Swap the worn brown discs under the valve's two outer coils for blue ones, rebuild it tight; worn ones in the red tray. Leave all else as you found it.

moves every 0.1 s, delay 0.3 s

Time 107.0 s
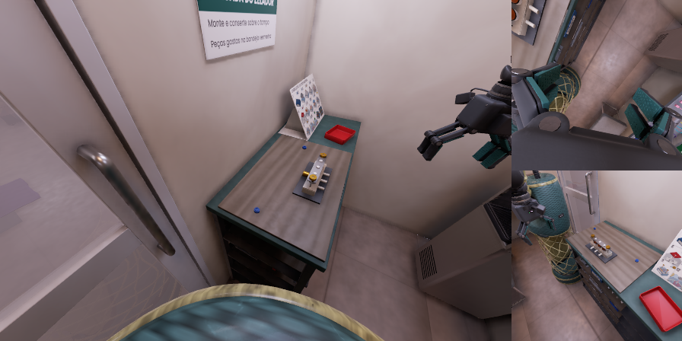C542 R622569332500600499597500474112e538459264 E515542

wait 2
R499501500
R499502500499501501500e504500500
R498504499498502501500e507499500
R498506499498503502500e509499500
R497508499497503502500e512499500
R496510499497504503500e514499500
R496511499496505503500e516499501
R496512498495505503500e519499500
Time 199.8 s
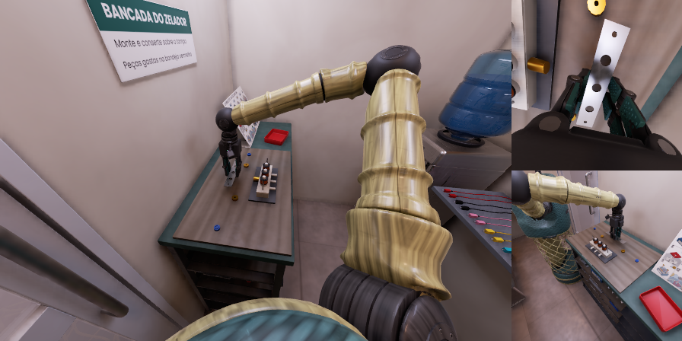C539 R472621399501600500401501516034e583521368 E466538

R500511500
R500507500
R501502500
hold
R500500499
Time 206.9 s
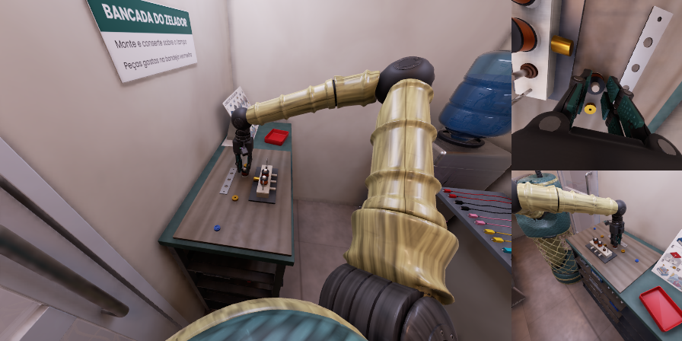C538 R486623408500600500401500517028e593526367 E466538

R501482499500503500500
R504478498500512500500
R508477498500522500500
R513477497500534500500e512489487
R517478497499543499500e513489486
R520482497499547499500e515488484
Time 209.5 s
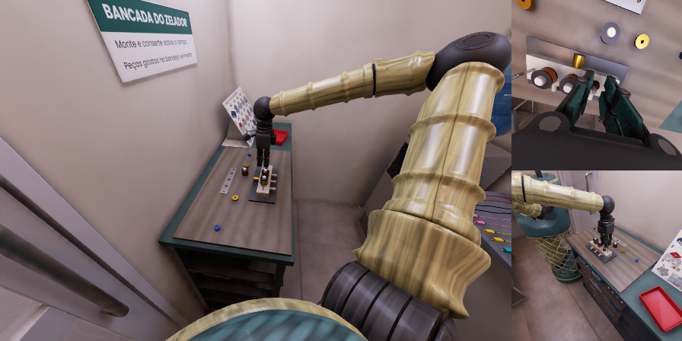C539 R508613405501600500517500599021e608515351 E466538

Re500500500
hold
hold
R500499500500500500486
hold
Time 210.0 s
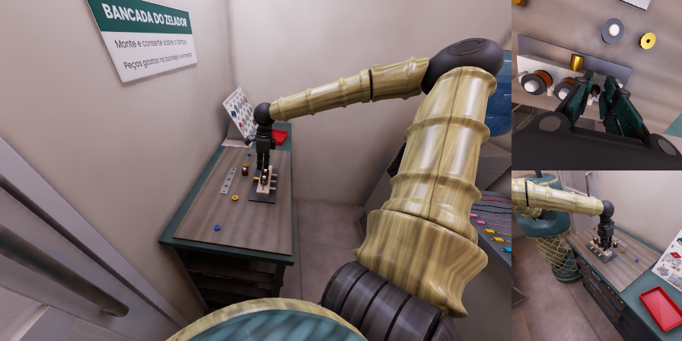C539 R508617405501600500517500599021e608517353 E466538

hold
R499500499
hold
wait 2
R500496500
R500491500
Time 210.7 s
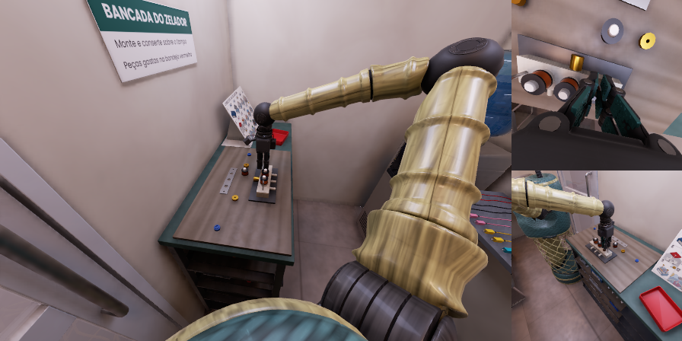C539 R508617405501600500517500599008e608517353 E466538

R500484499
R499479499
R499476500
R498477502e502496496
R495480508e497496500
R491485516
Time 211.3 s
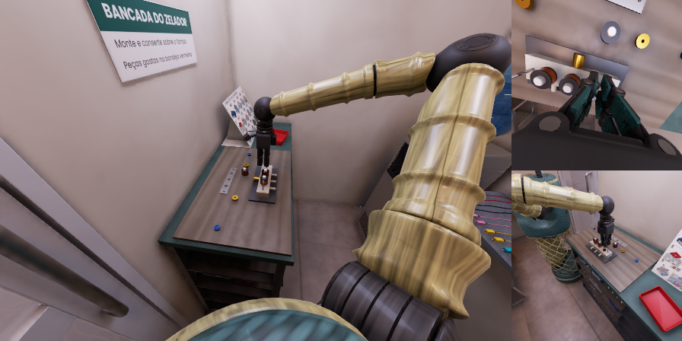C539 R508611405500600500517500599008e609515351 E466538

R484491530
R479497541
R476504547e462501523
R476511548e461507526
R477519546
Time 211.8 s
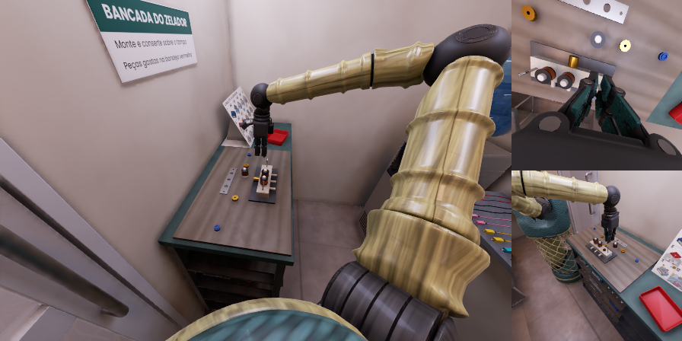C538 R504602412501600500517500599008e603512352 E466538

R478524544
R478526543
R478526543e463520524
R482523537
R486518530
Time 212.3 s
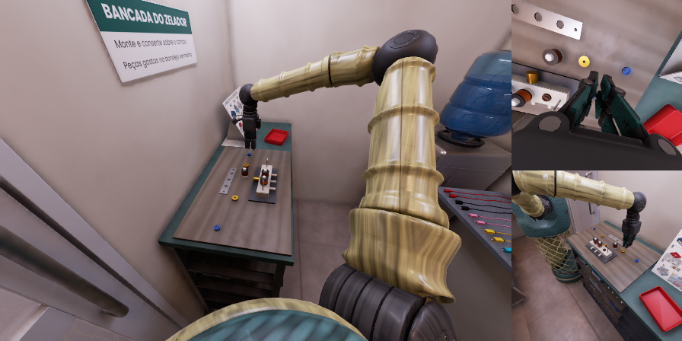C539 R492609437501600499517501599008e582515365 E466538

R490511519
R494505509
R498501503
R500500501
hold
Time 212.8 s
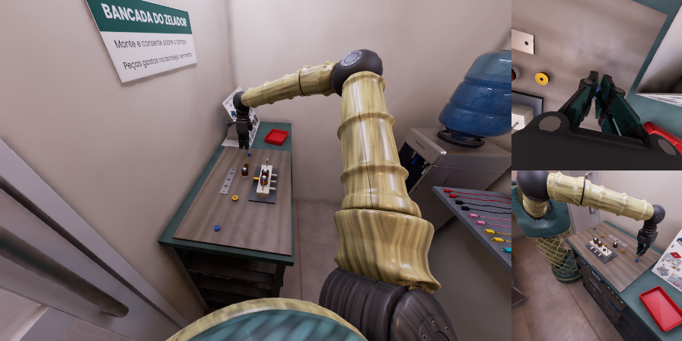C539 R484620454501600499517501599008e565523375 E466538

hold
R505504497
R510508495
R509509496
R506508498
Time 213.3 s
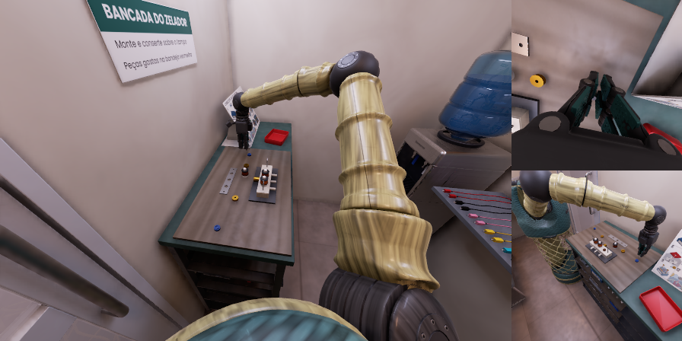C539 R483620456500600500517500599008e564524376 E466538

R502507498
R500506499
R500505499
R500504500
R500502500
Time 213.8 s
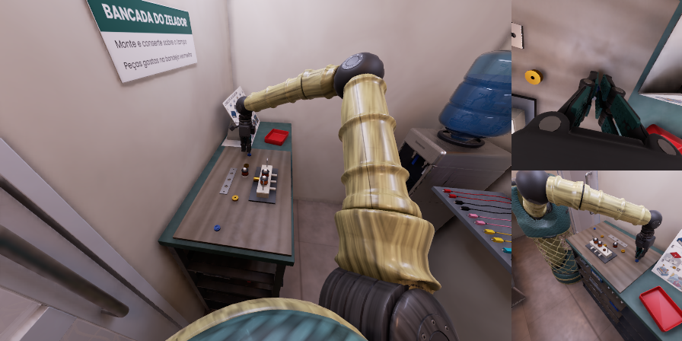C539 R487625454500600500517500599008e568524375 E466538

hold
hold
R500500499500500500516
hold
hold
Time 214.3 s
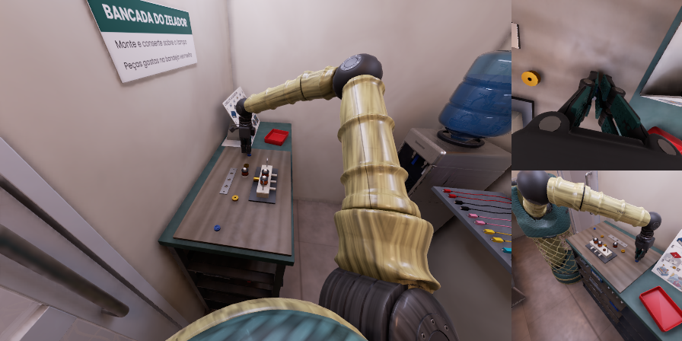C538 R487627454500600500517500599008e567525376 E466538

hold
R499494499
R500486499e504498498
R502479495500500500518
R506477487
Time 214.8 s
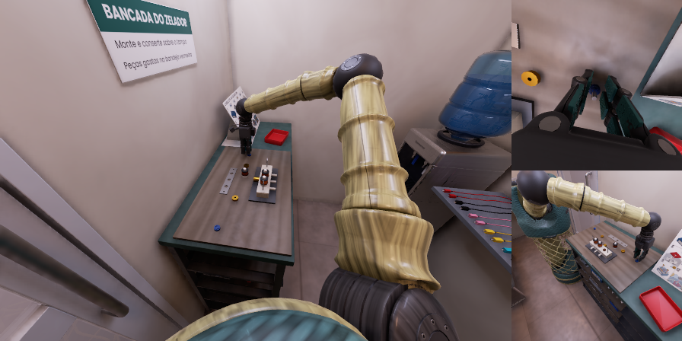C539 R487627454500600500517500599024e567525376 E466538

R511476476500508500500
R517476465500523500500
R520476458500535500500e529471473
R521476456499542500500e528471471
R521479456499546500500e524469468
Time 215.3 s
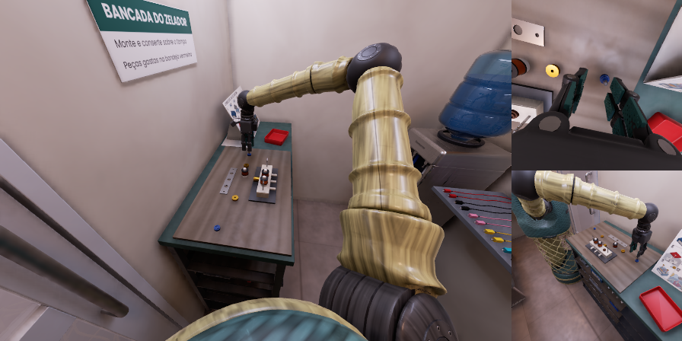C539 R491616447500600500526500597042e573520371 E466538

R521484455499548500500e520467466
R522490453499548500500e516467465
R523495453499548500500e512467463
R522499456498544500500e508470465
R518501463498537500500e503474470
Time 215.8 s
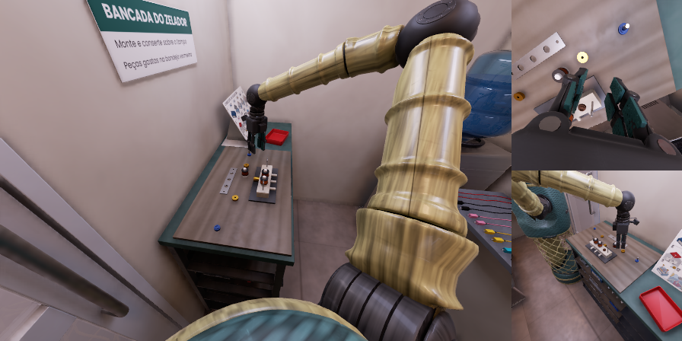C539 R502606424500600501587500549042e587503355 E466538

R513501474499526499500e500481478
R507500485499514499500e499490488
R503500493
hold
R500500499500500500500
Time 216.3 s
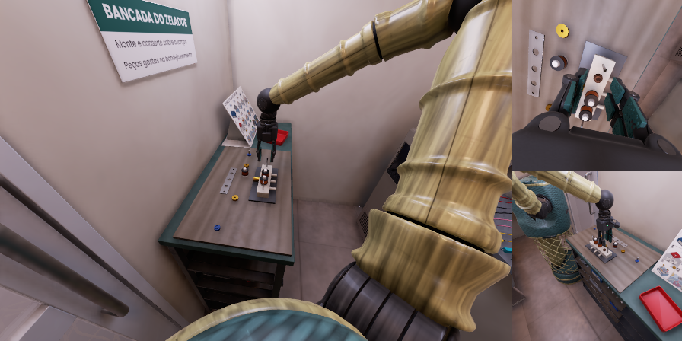C538 R511605405500600501599500486042e591489338 E466538

hold
hold
hold
hold
R499500501
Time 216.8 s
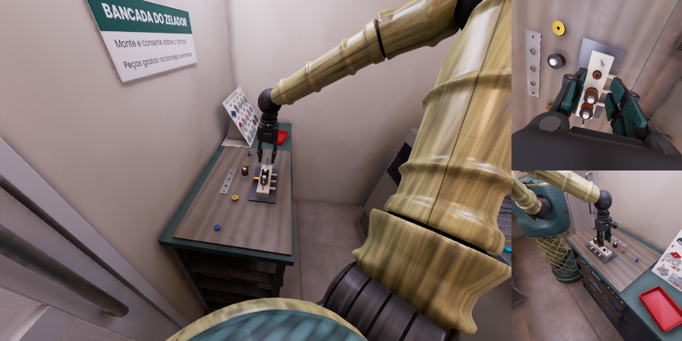C538 R512605404500600500599500484042e592488336 E466538

hold
hold
hold
R500506499500501500491
R500513499
R500518500
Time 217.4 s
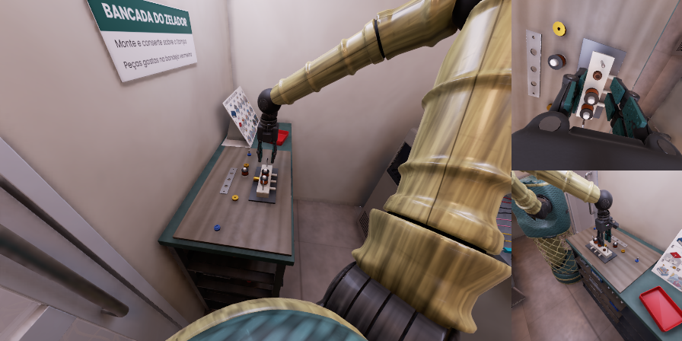C539 R512605404500600500599500484042e591488336 E466538

R500521500e496506510
R500523499e496507511
R500522499e495507511
R500516500
R500509500
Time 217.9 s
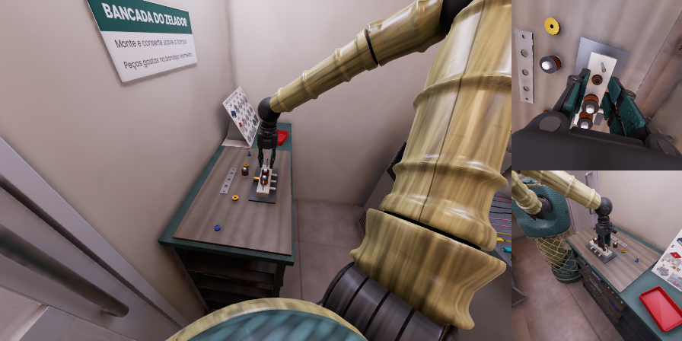C539 R512614404500600500599500483033e589489340 E466538

R500505499
R499504499
R499502500
hold
R500499500500500500481
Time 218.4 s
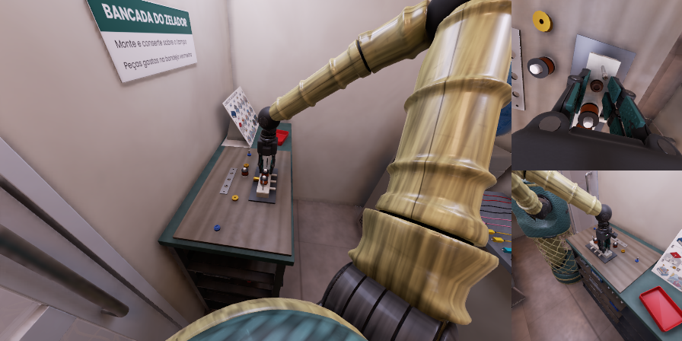C538 R512621404500600500599500483033e587491343 E466538

hold
hold
hold
hold
hold
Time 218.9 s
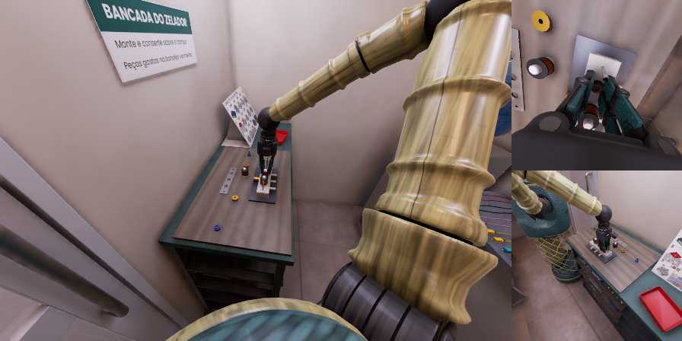C538 R512621404500600500599500483018e587492344 E466538

R500496500
R499491500
R499483499
R499478499e507495491
R500477499e508496491
R500478501e507496491
R500479503500498500500e505497493
R500481508500496500500e505500497
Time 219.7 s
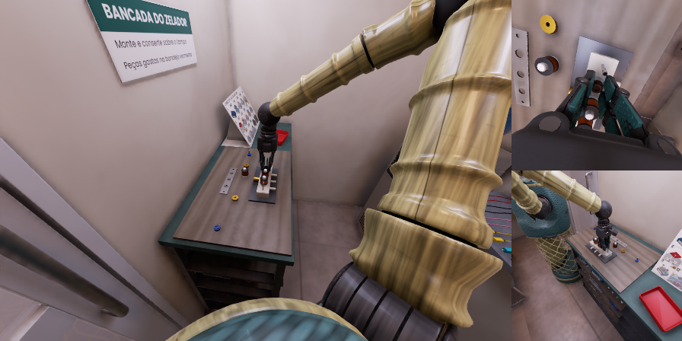C538 R512615404500600500599500483018e589490341 E466538

R503486522500492500500e505509507
R506493537500487499500e505518516
R508499547500483500500
R508502551500481500500
R508504552501481500500
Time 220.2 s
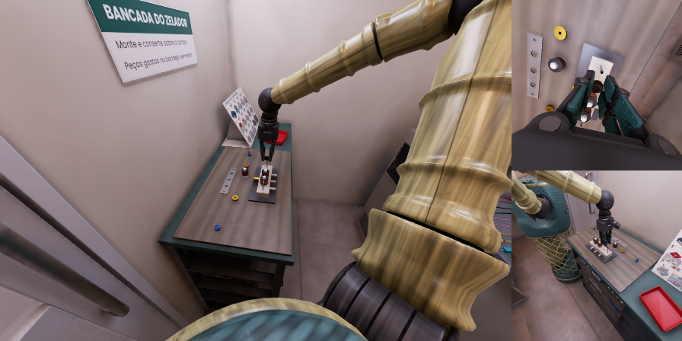C538 R513605409500600500599500490018e592490339 E466538

R508507552502481500500e495527528
R508509553502480500500e494529528
R509510553501480500500e490528527
R508510553501480500500e486528527
R507510552501480500500e483527526
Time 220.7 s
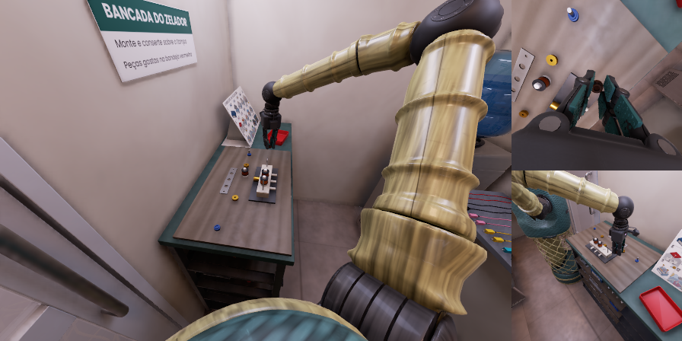C538 R517606436500600499597500523018e592504353 E466538

R508510552502480500500e481528526
R508510552502480500500e479528524
R508510553502480500500e475530525
R507509552502480499500e471531525
R507509552502481499500
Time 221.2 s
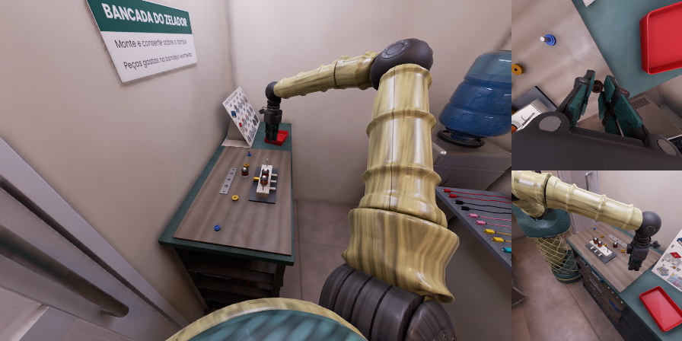C539 R522611464500600499582501557018e584519367 E466538

R507509551502481500500
R506508544501483500500
R505506535501487499500
R502503522502492499500
R499501511502496500500
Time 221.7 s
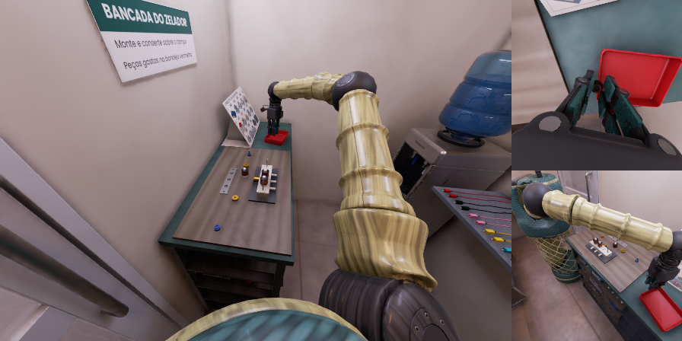C539 R527616492500600499556501583018e568537381 E466538

R499499504
R498499501
hold
hold
R500499499
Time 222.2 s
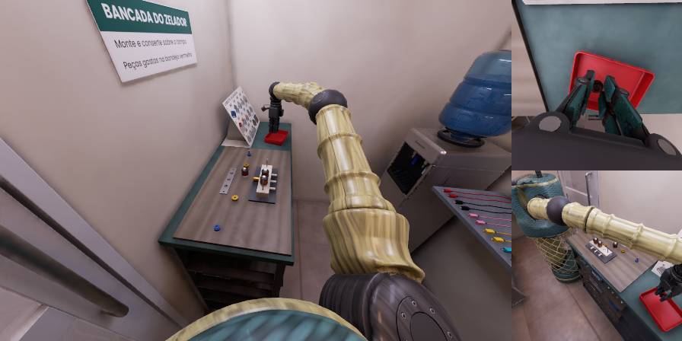C539 R529619503500600500545500590018e557548386 E466538

hold
R500499499
R500498499
hold
hold
hold
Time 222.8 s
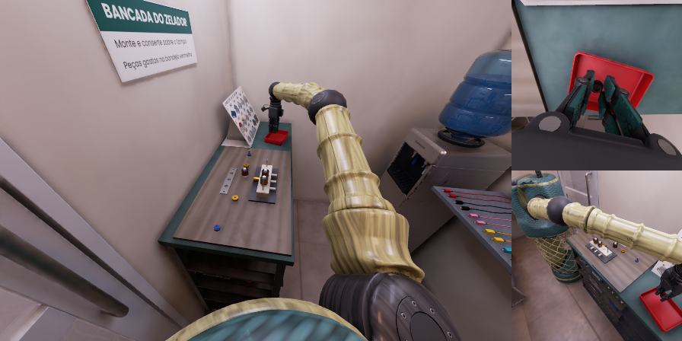C539 R529619503500600500545500589018e557548386 E466538

R498507498
R497515496
R497521496
R498523498
R499521499
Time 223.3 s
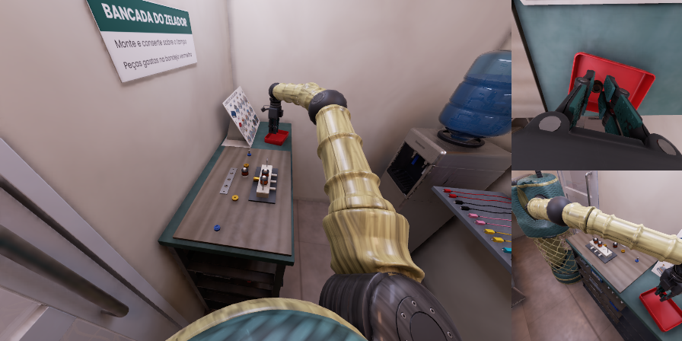C539 R528621503500600500545500589018e557548386 E466538

R499517499
R499511499
R499506499
R499502499
hold
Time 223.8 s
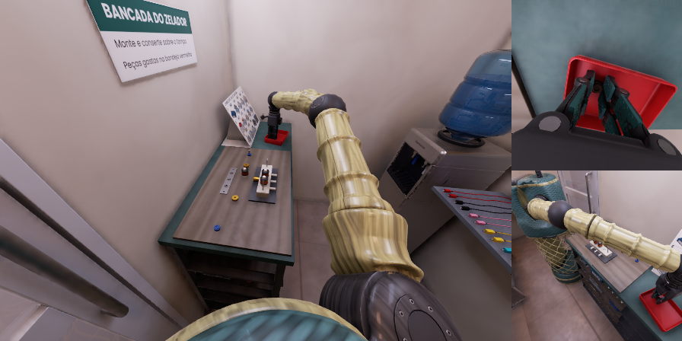C539 R528632502500600500545500589018e558552387 E466538

hold
hold
R500501500500500500514
hold
hold
R499498499
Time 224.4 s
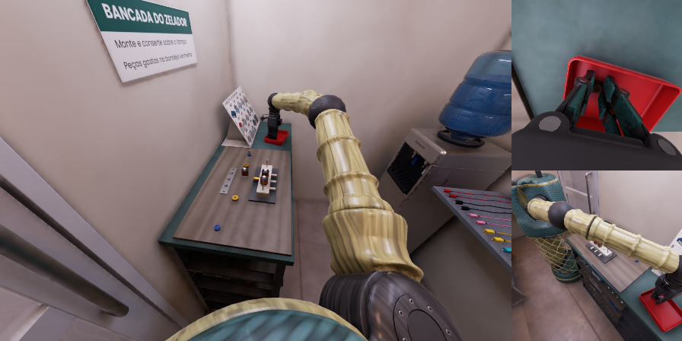C539 R528632502500600500545500589018e558552387 E466538

R499493498
R499485499
R500478499
R499475497e503490498
R498477491500504499500e509485495
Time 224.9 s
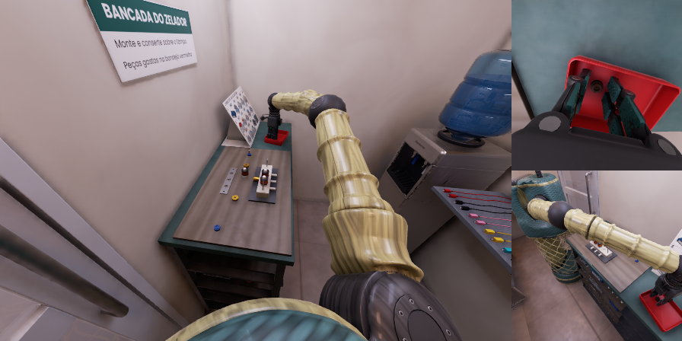C539 R528631502500600500545500589032e558552387 E466538

R497483483500509500500
R495490471500514500510
R492495459499519500500
R490498452499523500500
R491499450500525500500
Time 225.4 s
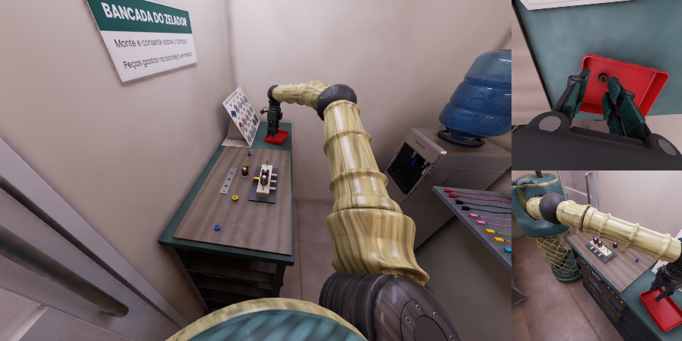C539 R527621497500600501553499585032e562544384 E466538

R491499449500525501500e529470479
R491498448499525501500e525473479
R490499449498525500500e518475480
R489499449499525500500
R482499457499527500500
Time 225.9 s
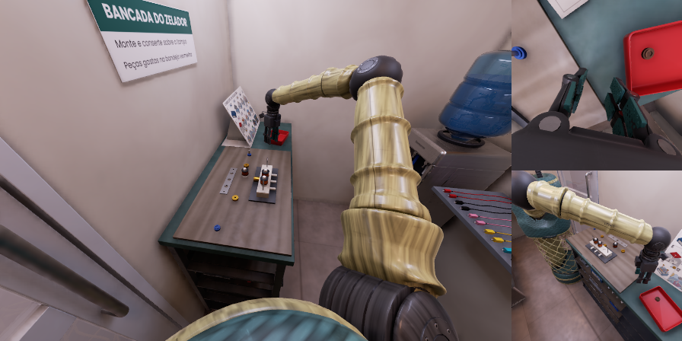C539 R522621472500600501583499555042e578526373 E466538

R469498471499529501500
R457499487499529500500
R451500501499526500500e454491508
R455499507499520500500e457499511
R462499507499511501500e465502509
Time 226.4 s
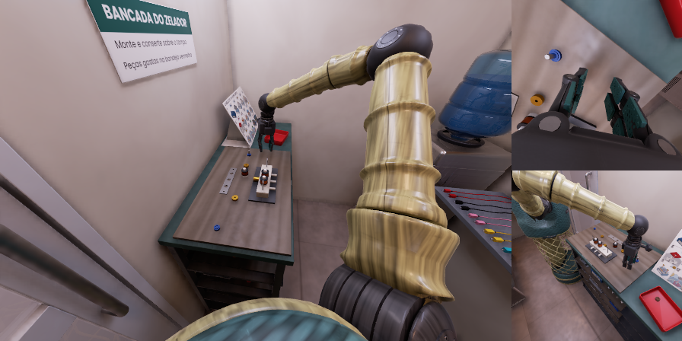C538 R511620451500600501600500508042e580512364 E466538

R473499505500504501500e477503506
R484499503e488502503
R491499501e494501502
Re498501501
hold
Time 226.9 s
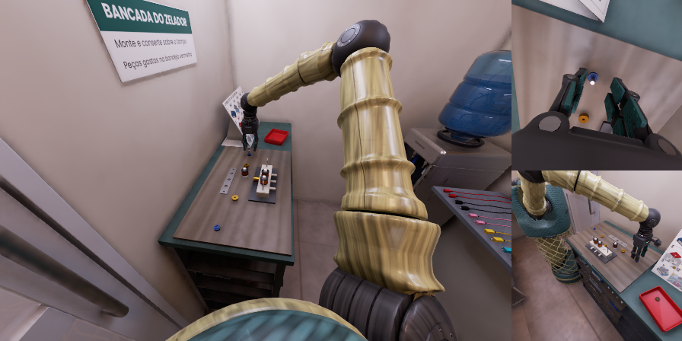C539 R492620454500600500599500483042e560510368 E466538

hold
hold
R501499499
R501500499500500500492
R501505499
R501512500
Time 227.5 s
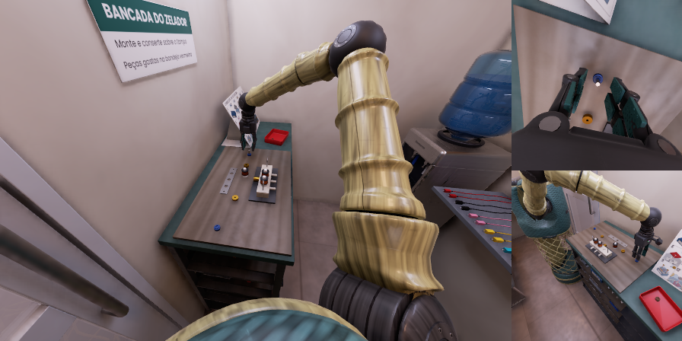C539 R490620454500600500599500483042e558510369 E466538

R501517500
R500518500
R500514499
R499509499e500505503
R499505499e501503502
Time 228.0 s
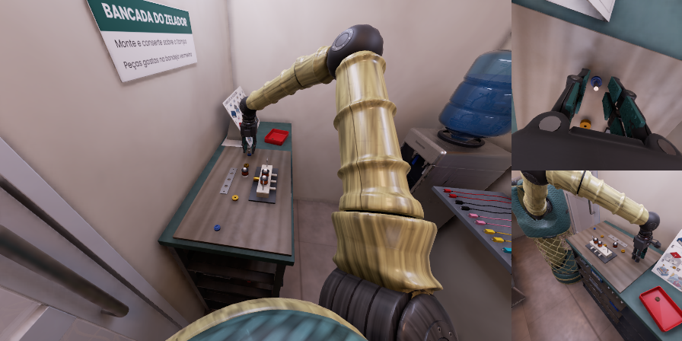C539 R491626454500600500599500483034e558511370 E466538

R500504499e500503502
Re500501501
hold
R499499499500500500480
hold
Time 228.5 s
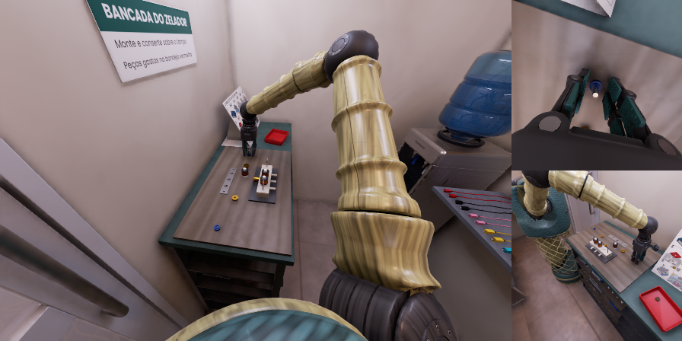C539 R491630454500600500599500483034e557514371 E466538

hold
R500500500
hold
hold
hold
